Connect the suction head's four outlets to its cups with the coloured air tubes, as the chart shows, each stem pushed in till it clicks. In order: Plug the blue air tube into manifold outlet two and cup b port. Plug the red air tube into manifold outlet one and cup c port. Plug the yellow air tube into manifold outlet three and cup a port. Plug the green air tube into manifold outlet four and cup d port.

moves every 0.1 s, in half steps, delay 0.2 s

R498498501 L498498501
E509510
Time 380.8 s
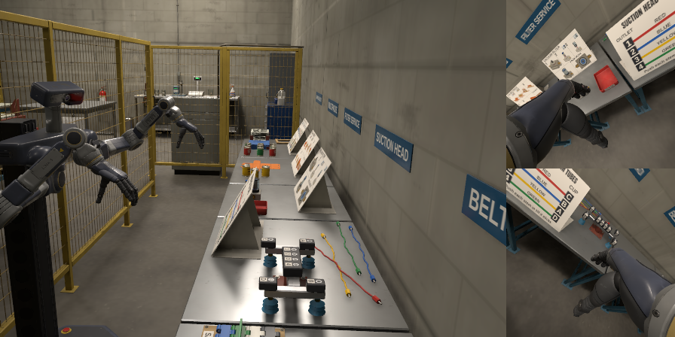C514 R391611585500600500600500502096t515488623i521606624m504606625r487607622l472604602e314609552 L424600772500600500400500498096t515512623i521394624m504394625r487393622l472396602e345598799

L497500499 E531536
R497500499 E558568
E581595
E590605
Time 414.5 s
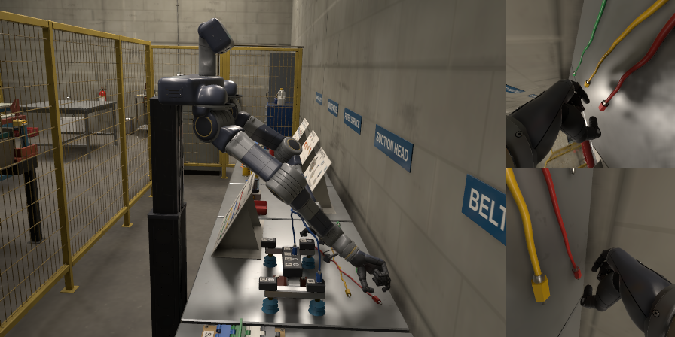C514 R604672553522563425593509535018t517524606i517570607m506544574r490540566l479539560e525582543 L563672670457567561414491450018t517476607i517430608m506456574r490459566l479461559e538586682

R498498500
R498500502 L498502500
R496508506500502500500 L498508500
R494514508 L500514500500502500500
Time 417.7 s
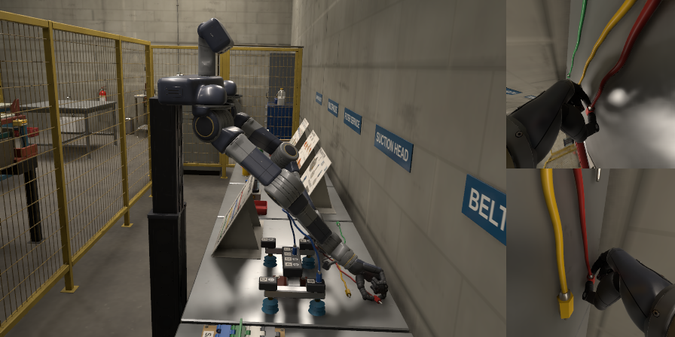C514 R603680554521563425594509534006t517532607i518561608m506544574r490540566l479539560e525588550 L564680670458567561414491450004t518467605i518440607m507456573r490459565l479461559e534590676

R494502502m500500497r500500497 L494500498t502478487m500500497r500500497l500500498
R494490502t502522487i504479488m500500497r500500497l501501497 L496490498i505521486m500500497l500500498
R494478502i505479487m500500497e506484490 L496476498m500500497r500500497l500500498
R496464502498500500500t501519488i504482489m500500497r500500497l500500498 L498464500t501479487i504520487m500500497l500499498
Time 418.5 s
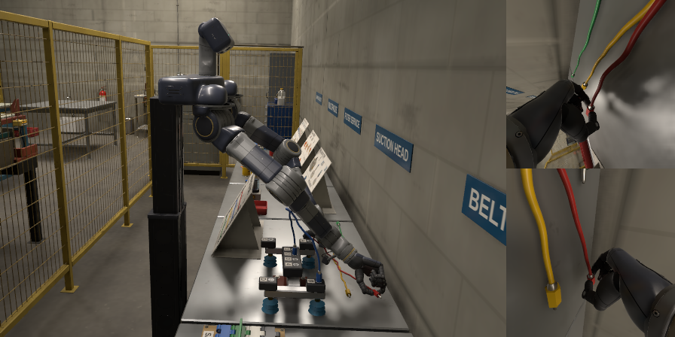C514 R602674555521563425594510534003t519534607i518559608m506544567r490540559l479539554e525583546 L563674669458567561414491450003t519466607i519441608m507456565r491459558l479460552e537587680

Lt501491495r499499499l500499499
Rm500501498r499501499l500501499
hold
hold
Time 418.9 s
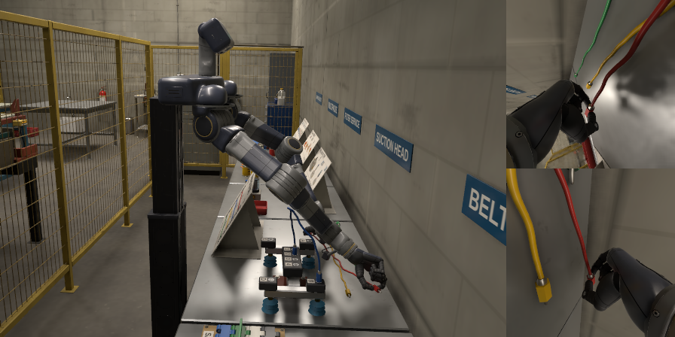C514 R602671555520563425594510533003t519533607i518559608m506544563r490541556l479541551e526582544 L564671669458567561414491450003t517467606i518441608m507455562r490458556l478459551e539585681

hold
R500462500502492498500 L498470500494508498500
R504424498502484498500e496446450 L498440500488518494500
R504404494500476496500t500511493i502489494r500501500e492428440 L496422502482528493500
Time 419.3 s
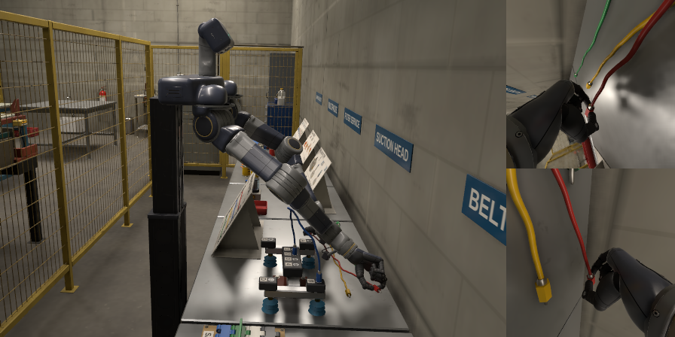C514 R602671555520562425594510533004t519533607i518559608m506545562r490542556l478541551e526582544 L564671669457567561414491450004t518467606i518441608m507455562r490458556l478458550e538585681

R502400494498468492500t500514491i503487492e484426439 L494418502476536495500t501488493i503512492r500499500
R498404496494466488500t500516490i503485491e466446439 L492422502474538497500t501485492i503514491l500500501
R496412500489466484500t501518489i501483489r500501500e454468444 L488430500474540497500t502483491i502516490
R494420504489466482500t503519489i498482488 L488436496474542499500t502481490i501518488
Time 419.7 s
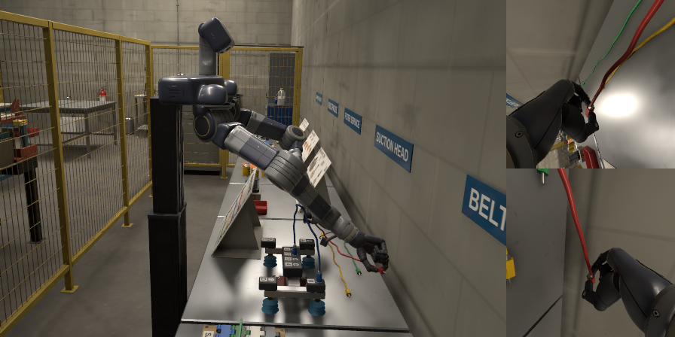C514 R604652554536561430586506550003t518534606i521559608m506545562r490542556l478541551e523568531 L564656668473577558405489471003t518467606i520441608m507455562r490457556l478458550e543573698

R488428506489468482500t505521487i503479485 L486442495474542503500t503479488i504520486e485440577
R482434513489472480500t504521486 L486448493474542505500t503478486i505521485e477442575
R477440519489474478500 L482452493474542505500t502478486e469446573
R471446523489474476500 L478456489474542507500
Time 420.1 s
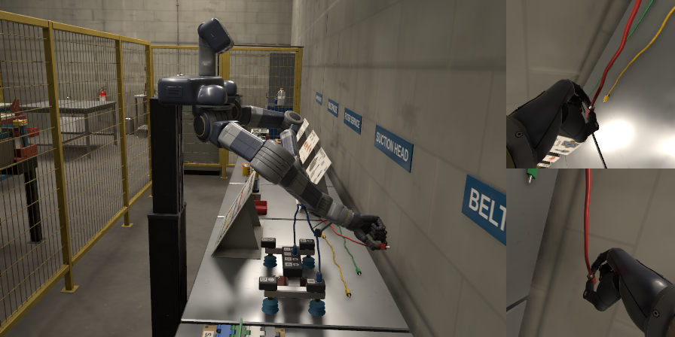C514 R604633555560550438571501570003t517534606i519559608m506545562r490543556l478541551e513560520 L563642667491588547401487504003t518466607i518441608m507455562r490457556l478458551e541560716

R465452527491476478500 L475462485476544509500
R457460532493478480500 L473468481476544511500
R449466536495480482500 L471474477474542513500e460460546
R442474542497480486500e467502487 L467480471475540517500
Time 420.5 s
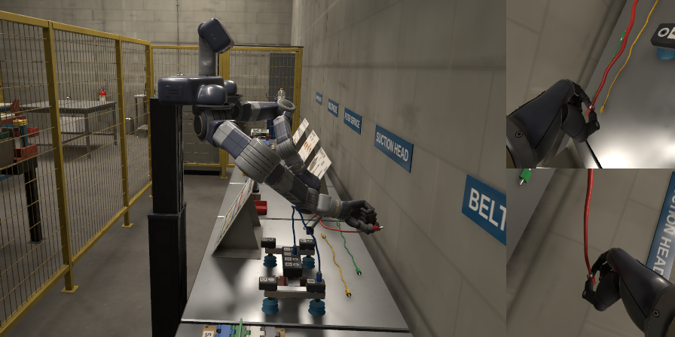C514 R598621561578534448556497583003t519534607i518559608m506545562r490543556l478541551e503559514 L559632664499595532409486539003t520467607i518441608m507455562r490457556l478458551e533549731

R436482547500480494500e472496489 L461486466475540519500
R428490549504478504500e474486489 L456496460475538521500
R422500551509478516500e477472487 L454502454475536523500
R422508549511478528500t501520487i504481487e488458490 L454508450475532525500
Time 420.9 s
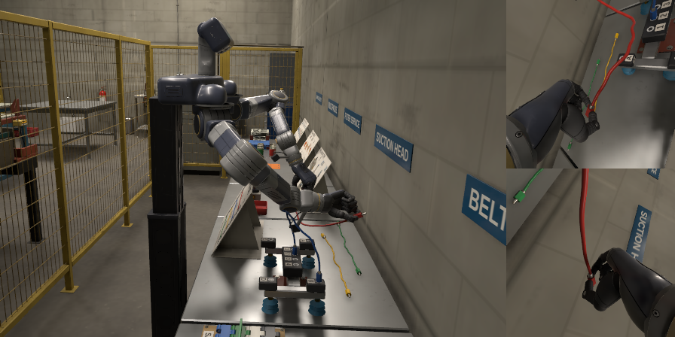C514 R586615570589526461542493591003t519534607i518559608m506545562r490543556l478541551e495559510 L551628657495599514428487568003t520467607i518442608m507455562r490457556l478458551e527540739

R428514543511476538500t502522485i505480485 L456512450477526525500e525500471
R437518534512478544500 L462516451481520523500
R447518528510480546500 L466516457483514521500t500479486i504519486l501500500
R455518524508480546500 L471516463487512519500t499484490i503516490r500499499l500500499
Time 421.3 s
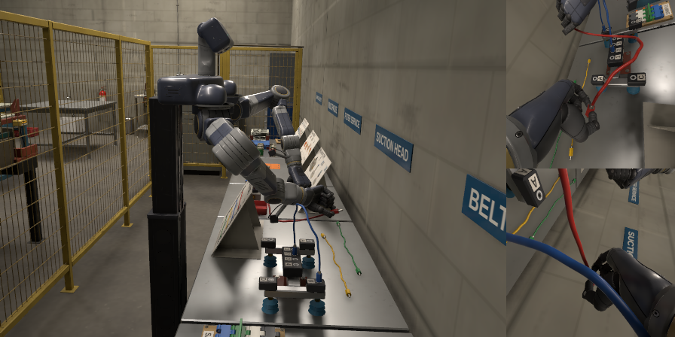C514 R570617582587545479526493596003t518534607i518559608m506545562r490543556l478541551e491550508 L541629646479598499449490586003t520467607i518442608m507455562r490457556l478458551e530536735

R461518522506480546500 L473514467487510519500t498488493i502512492m500499499r500499498l500499499
R465518517506480546500 L473512467489510518500t499490495i501510494r500500499e500566496
R468516513504482546500 L475514471489508516500l501500500e500558492
R472516509502482548500 L477514471491506516500m500500501e498556492
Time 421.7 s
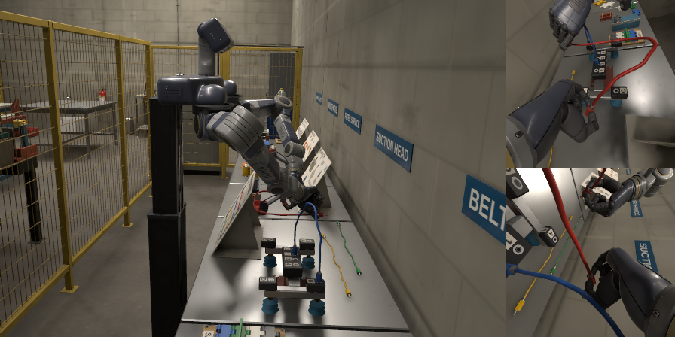C514 R559622587568573495514494599003t518534607i518559608m506545562r490543556l478541551e494537509 L534632636465593491459493591004t518467607i518441608m507455562r490456555l478458550e531549734

R474518509502482548500t501520486i504481487e537486517 L479512473491506516500e498556488
R476518507500482548500t501518488i504483489e541498518 L481512473491506514500e497552486
R478518507498482548500t501514491i503487492m500501500r500501499l500501499 L481512475493504514500e495550484
R478516507496482546500t501513492r500500499l500501500 L483512477493504514500e495546482
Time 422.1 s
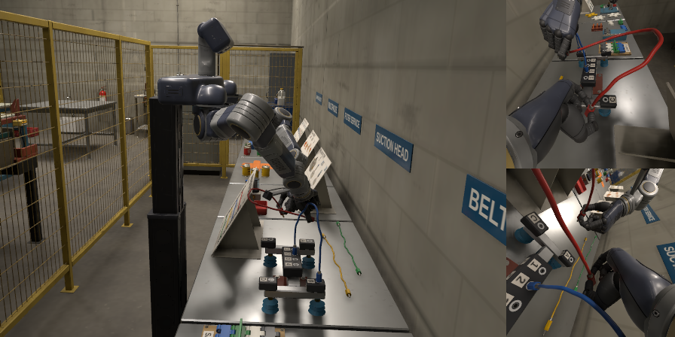C514 R551627590538592504502494600003t518534607i518559608m506545562r490543556l478541551e500532512 L529635629452587487465495594004t517467607i518441608m507454562r490457555l478458550e531561732

R480516505496482546500t500511494i501489494 L483512477493504514500
R482518503494482546500t501510495i498490494 L483512479493504514500
R482518503492482546500t502510494 L485512479493504514500
R484518503490482546500t502513493i501487492e562534548 L487510478495504514500
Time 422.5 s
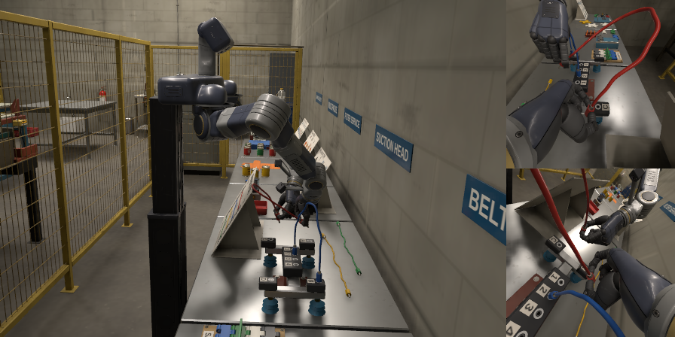C514 R546631591502600505490495599003t517534606i522559608m506546562r490543555l478542550e512532519 L525638624442580484469497595004t517467607i518441608m507454562r490457555l478458550e530571728

R486518501490482546500t501510494i501490494e554556544 L485510479495504514500
R486520499488482545500t502512493i503488493e548570542 L485512479495504516500
R486520499486482545500t502515491i503486491e542574548 L487512480495504514500e497520486
R488522498486482543500t502517490i503484490e540572556 L489512482495504514500e495530474
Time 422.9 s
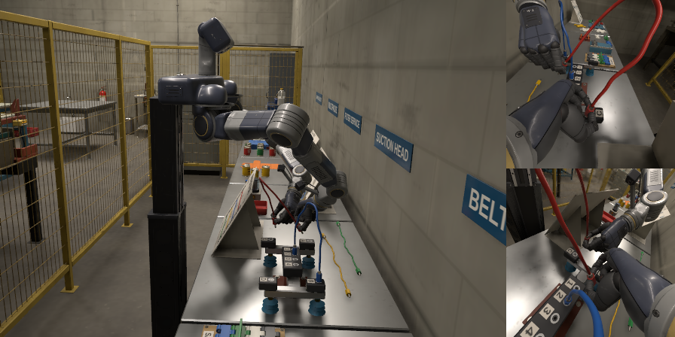C514 R542636591467594496478496597004t517534606i518559608m506546562r490543555l478542551e525540528 L522640618433572482473499596004t517467607i518441608m507454562r490457555l478458550e529579723

R490522498485484539500t502519489i501483488e534570561 L489514484495504514500
R492524498487486531500t503521487i504481487e526560557 L492514488496504512500
R494522498491488522500t503522486i505480486 L494512492498504508500
R496514498494492512500t502518489i503483489 L496506496498502504500
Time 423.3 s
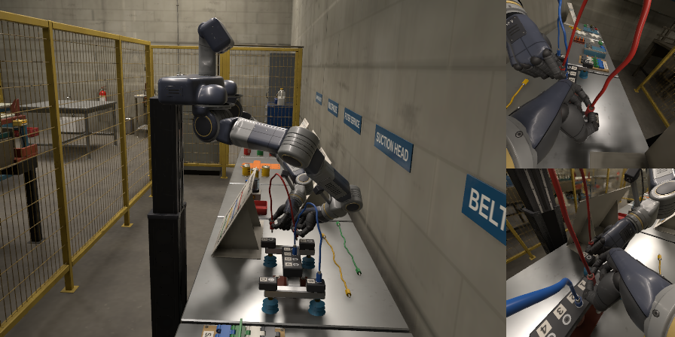C514 R539640590440578481466497594004t518534606i518559608m506546562r490543555l478542551e533556540 L520643614424563481476500597004t517467607i518441608m507454562r490457555l478458550e528586718

R496504500t502514492i503487492m500500499r500501499l500500499 L496502498
Rt501510494i502491494
hold
Rt501510495m500500501r500500501l501500501
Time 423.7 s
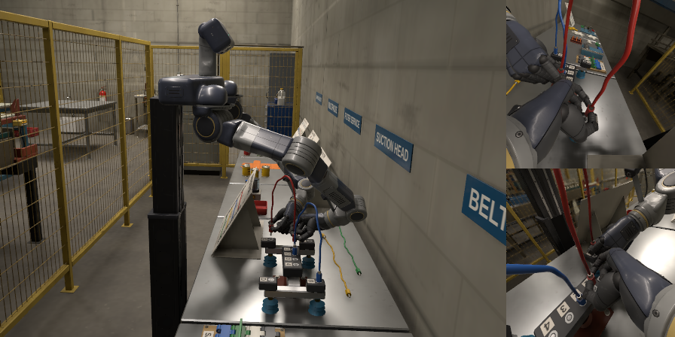C514 R538643589433570474461497592004t518534606i519559608m506546562r490543555l478542550e536562547 L519645613422559482478500597004t517467607i518441608m507454562r490457555l478458550e528589715

hold
hold
hold
hold
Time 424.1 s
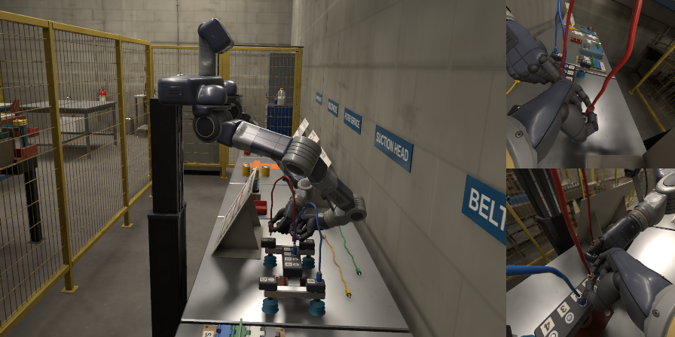C514 R538643589433570474461497592004t518534606i519559608m506546562r490544556l478542551e536562547 L519645613422559482477500597004t517467607i518441608m507454562r490457555l478458550e528589715

hold
hold
hold
Lt502490495i502510493r500500501
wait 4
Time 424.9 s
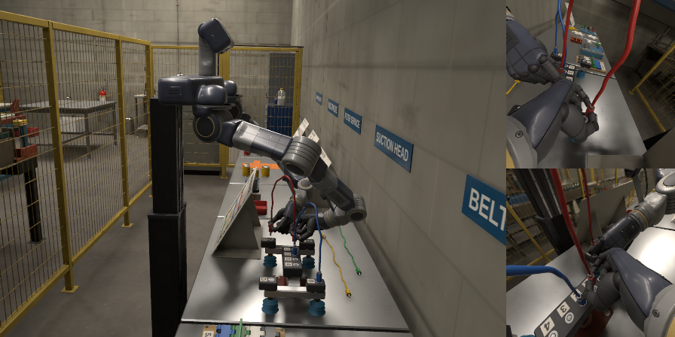C514 R538643589433570474461497592004t518534606i519559608m506546562r490544556l478542551e536562547 L519645613422559482477500597004t518467607i518441607m507454562r490457556l478458550e528589715

hold
hold
R498504500 L498504500500500496500
R498510498498500500500 L498510500500500492500
R498514498 L498512500498500492500
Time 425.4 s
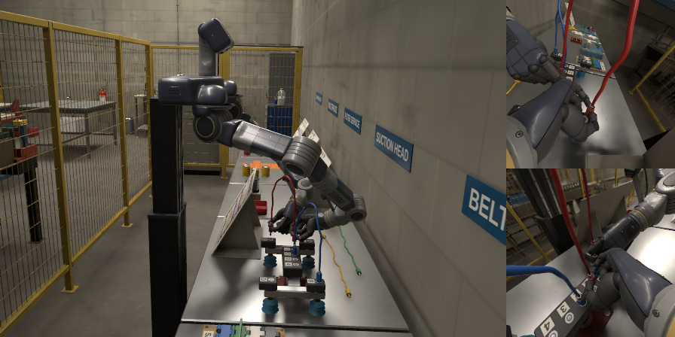C514 R538643589433570474461497592004t518534606i519559608m506546562r490544556l478542551e536562547 L519645613422560482477500597004t518467607i518441607m507454562r490457556l478458550e528589715

R498512500 L498510500498500492500
R496510500 L498510500
R496510500 L498510500
R498510500 L498510500
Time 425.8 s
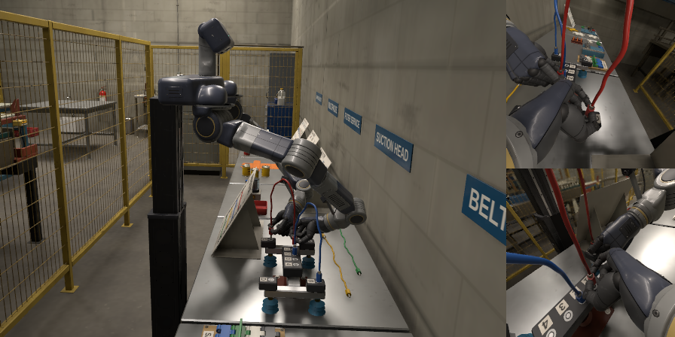C514 R538646589433570473461498592004t518534606i519559608m506546562r490544556l478542551e536564548 L519648613426564481478503597004t518467607i518441607m507454562r490457556l478458550e527590715

R498510500 L498510500
R498510500 L498510500
R498512500t501511494i501490494 L498512502t500489495i502511494
R498514500498500500500t502513493i502487494 L498514502t500486493i503513492
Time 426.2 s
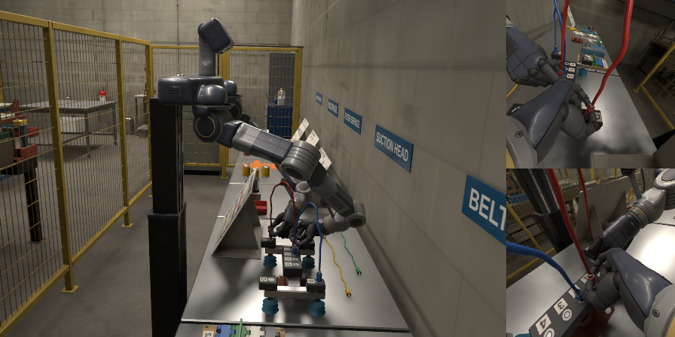C514 R538648589433569474461498592004t518534606i519559607m506546562r490544556l478542551e536566549 L519650613426564481478503597004t519467607i518441607m507454562r490457556l478458550e526591715

R498514500t502516491i503485492 L498514500t500484492i503515491
R498514500t501518490i503483491 L498514502t501482490i504517489
R498516498t501520488i503482488 L498518502t501480488i504518488e502502494
R498518498t500522487i504480487 L498520502t500478486i504520486
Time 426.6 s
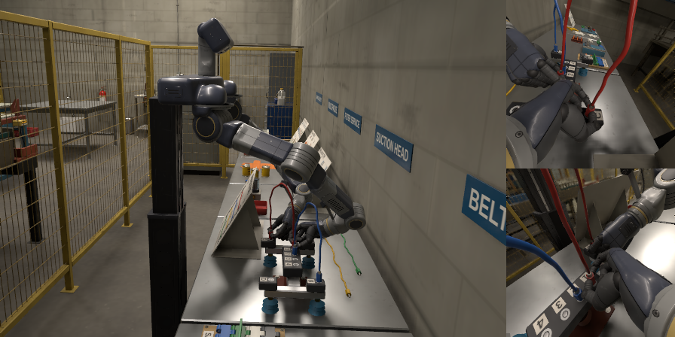C514 R538650589433569473461498592004t520534606i519559607m506546562r490544556l478542551e536568550 L519652612425564481478503597004t519467606i519442607m507454562r490457556l478458550e526592714

R498520498 L498522502t500478487
R498520496e492526504 L498522502i504520487
R498518496e492526502 L498522502t500477486i504520488
R498520496
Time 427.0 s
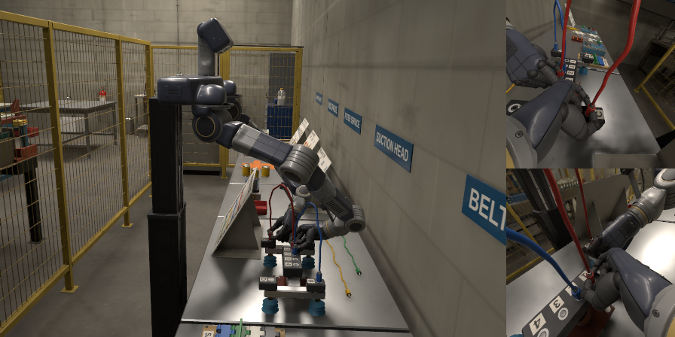C514 R538652589433569473461498592004t522534606i518559607m506546562r490544556l478542551e536569552 L519653612425564481478503597004t521467606i519442606m507454562r490457556l478458550e526593713

hold
R498512496 L498514504
R498508496 L498510504
hold
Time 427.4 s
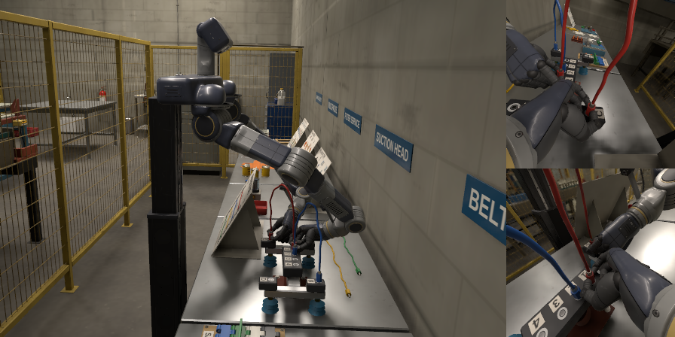C514 R538653589433569473461498592004t522534606i518559607m506546562r490544556l478542551e535572552 L519654612426564480478504597003t522466605i519441606m507454562r490457556l478458550e525593712

hold
R496506496t499512494i502489494 L498508502t499488494i502511495
R496504496t500500499i500499500 L498506502t500501500i500501500
Rt500498500i500501500 Lt500502500i500499500
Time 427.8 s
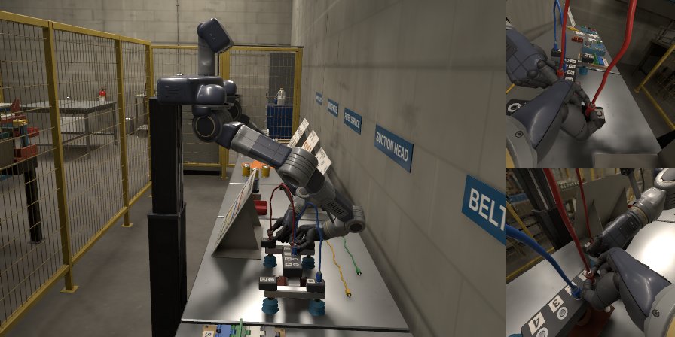C514 R538653589433569473461498592004t522534606i518559607m506546562r490544556l478542551e535571551 L519654612426564480477504597003t522466606i518441607m507454562r490457556l478458550e525593713

Rt500497501i500503500 Lt500503500i500497500
R496500498500500500500t500496501i500504500 Lt500504502i500496500
Rt499493501i499508500m500499503r500499502l500499501 Lt498507500i499492500m500501503r500501502l500501501
Rt497493501i499508500m500498507r500498505l501497503 Lt497507501i499492500m500502507r500502505l501502505
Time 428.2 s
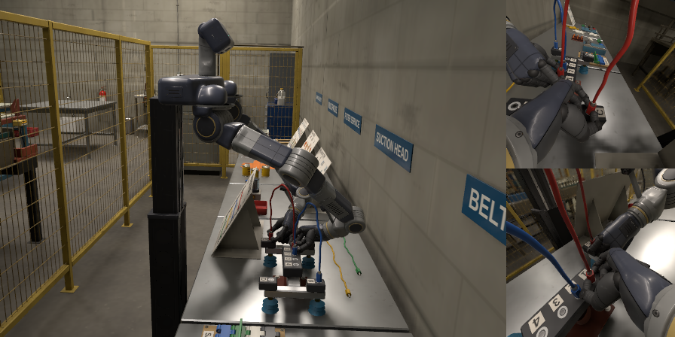C514 R538653589433569473461498592007t523531606i518561607m506546562r490544556l478542551e535571551 L519655613426564481478503597007t523469606i518439607m507454562r490457556l478458550e525593713

R498498502t496496500m500498507r500499503l501498506 Lt496504500i499495501m500502507r500501504l500502504
R500498502t496498500m500499507r500498505l501498505 L500498502t496501500i499498501m500501507r500503504l501502505
R504494504m500500505r500500504l500500502 L504494504m500500505r500502504l500501504
R508482506i500500501l500500502 L512482504l501500504
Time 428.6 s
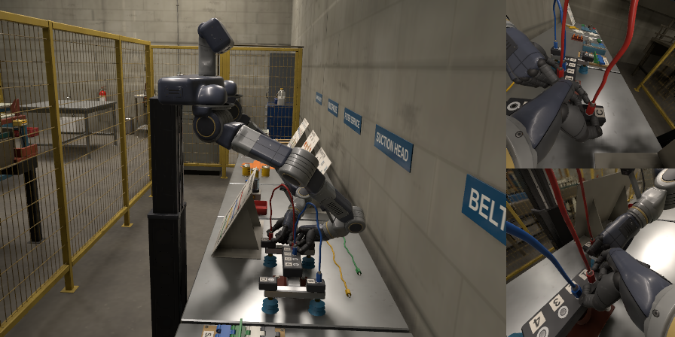C514 R538653589433569473461498592017t519524607i517570607m506543570r490542560l479540555e535571551 L519655613426564481478503597017t519476607i517431607m507457569r490458560l478460555e525593713

R514470507r500500502l500500502 L518470505m500500502r500500502l500500502
R518464509m500500501 L522464507r500500502l500500501
R520464509r500499501l500500502 L522466507l500500501
R512476508r500499501 L512478504r500499501
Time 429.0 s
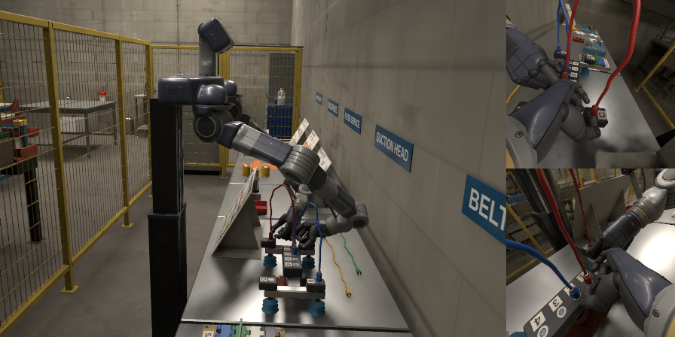C514 R541648590433569473461498592018t517524607i517570608m506543574r490541564l479539558e536569551 L522650613426564481478503597017t517475606i517431608m507457574r490460564l478461559e527591714

Rr500499501 L502492502
hold
Rr500500501 L498500500
hold
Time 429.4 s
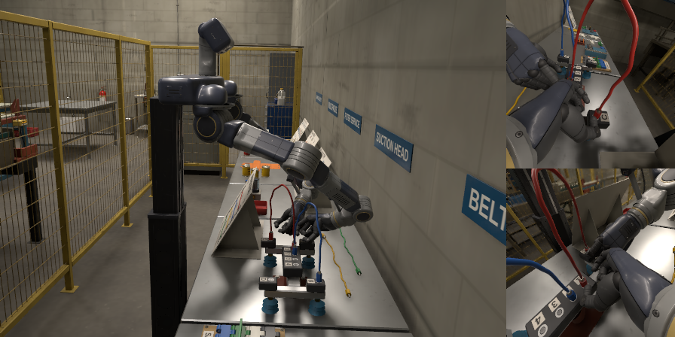C514 R543644591433569473461498592018t517524607i517570608m506543574r490540565l478539560e537567552 L525646614426564481478503597017t517475606i517431608m507457574r490460566l478461560e528589715

hold
R496500500
R496502500
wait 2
R498498500
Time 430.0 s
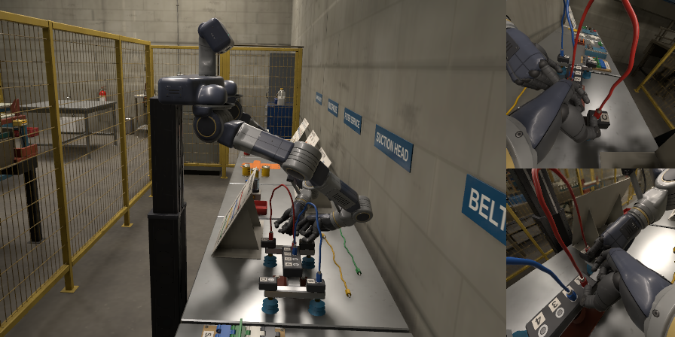C514 R543645591433569473461498592018t517524607i517570608m506543574r490540566l478539560e537567552 L525646614426564481478503597017t517475606i517431608m507457574r490460566l478461560e528589715

hold
Re496510500
Re490522494
Re486530493
Re484534495
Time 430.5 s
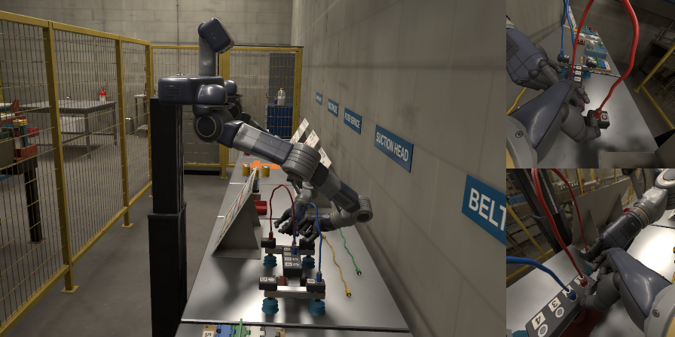C514 R543645591433569473461498592018t517524607i517570608m506543574r490540566l478539560e536568552 L525646614426564481478503597017t517475606i517431608m507457574r490460566l478461560e528589715

Re484534497
Re484534499
Re484534503 Le506494498
hold
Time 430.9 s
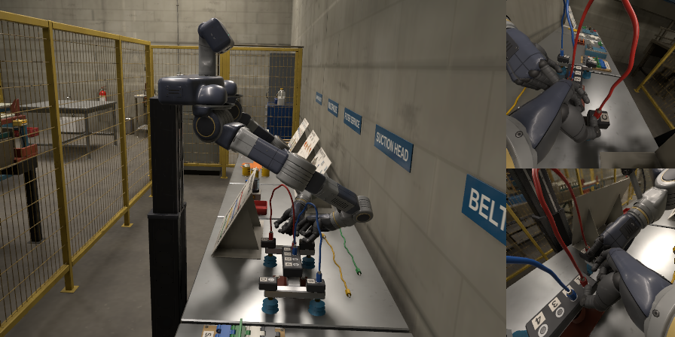C514 R543645591433569473461498592018t517524607i517570608m506543574r490540566l478539560e533574549 L525646614426564481478503597017t517475606i517431608m507457574r490460566l478461560e528589715

hold
hold
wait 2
Re512480506
Re520466507
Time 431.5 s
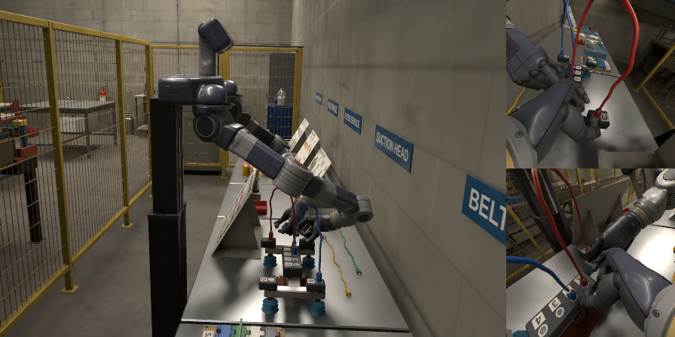C514 R543645591433569473461498592018t517524607i517570608m506543574r490540566l478539560e530579549 L525646614426564481478503597017t517475606i517431608m507457574r490460566l478461560e529588715

Re522466511
Re521468513
Re519470515
Re517474515
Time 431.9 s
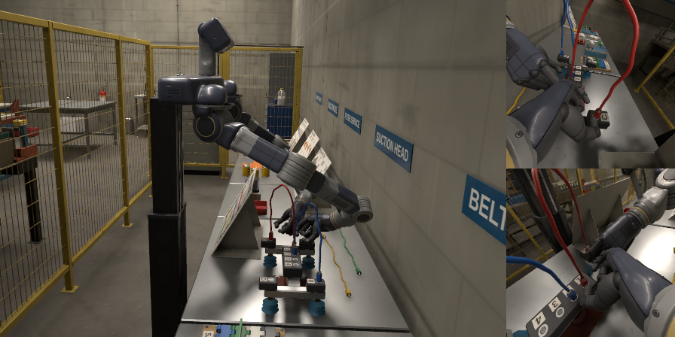C514 R543645591433569473461498592018t517524607i517570608m506543574r490540566l478539560e534573550 L525646614426564481478503597017t517475606i517431608m507457574r490460566l478461560e529588715

hold
hold
hold
R516494501504508492500 L503488530512496488500
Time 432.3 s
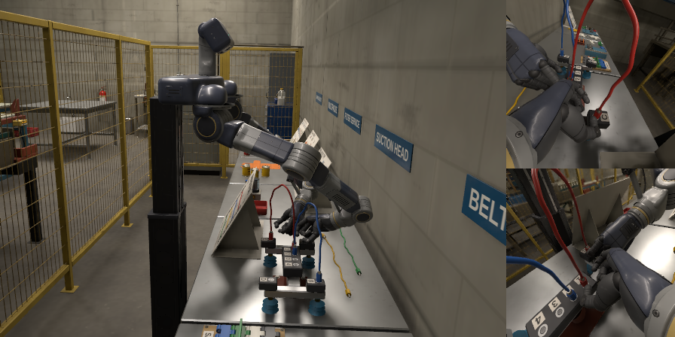C514 R543645591433569473461498592018t517524607i517570608m506543574r490540566l478539560e537567552 L525646614426564481478503597017t517475606i517431608m507457574r490460566l478461560e529588715

R534490503509514482500 L510478562521492473500
R546486504511518476500 L517478579527490467500e513408568
R552486506511522474500 L523486583531488467500e516392555
R562484506511526470500 L533492583533486465500e516388539
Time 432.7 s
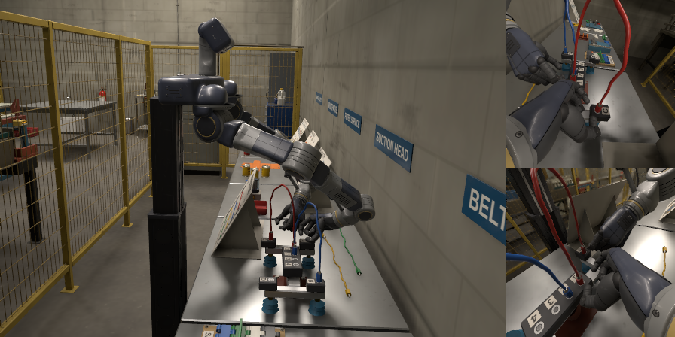C514 R548644591437574479466497594018t517524607i517570608m506543574r490540566l478539560e536566549 L527644621433573485475497597017t517475606i517431608m507457574r490460566l478461560e529581722

R566482505513528465500 L539496581533484467500e517384521
R566482507513528463500 L545502578533482469500
R564482509513528463500 L551508576533480469500e514412491
R565482513513528463500 L555510572533478469500e498462504
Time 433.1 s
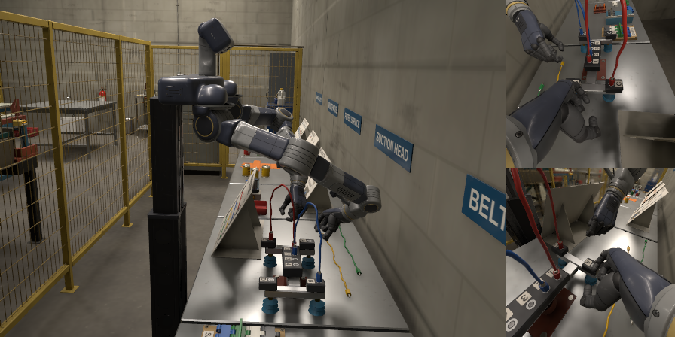C514 R562641593453588497483495598018t517524607i517570608m506543574r490540566l478539560e533562542 L535643640455589498461482591017t517475606i517431608m507457574r490460566l478461560e533556731

R565480517511530464500 L559514568531476471500e491500514
R565478523513530463500 L563520564531474471500
R563476530515532461500 L562524560531472471500
R559472534515534463500 L560528552529470471500
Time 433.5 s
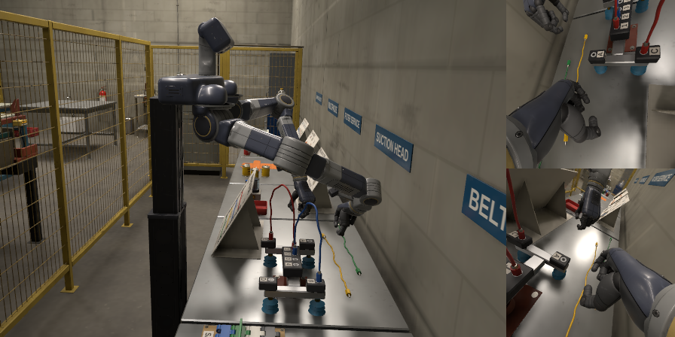C514 R578638597480597513503488599018t517524607i517570608m506543574r490540566l478539560e528560534 L549646657476596515442473577017t517475606i517431608m507457574r490460566l478461560e532545733

R558470538517534465500 L558530546529468473500
R554468546519536465500 L554530542531466475500
R550468550521538467500 L550532540531466475500
R546470552521542471500 L545536536531466477500e526546449
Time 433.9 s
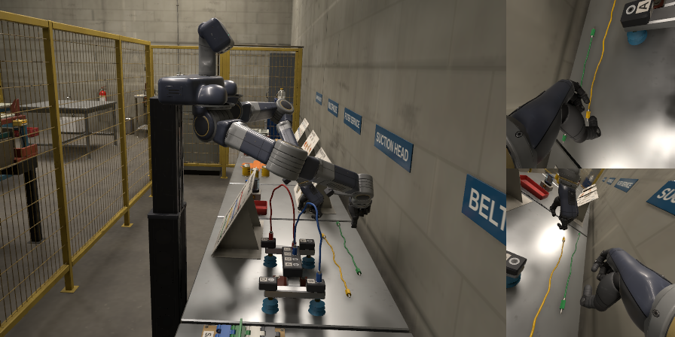C514 R594632605512596525522473594018t517524607i517570608m506543574r490540566l478539560e523562529 L563651670490594533421473555017t517475606i517431608m507457574r490460566l478461560e533552732

R542476550521548475500 L539538532531464479500e528550437
R538488543519554481500 L533538529533464481500e525554429
R531504531516556487500 L529540525533464483500e521556421
R523526513506556496500e540490540 L525542523533464485500
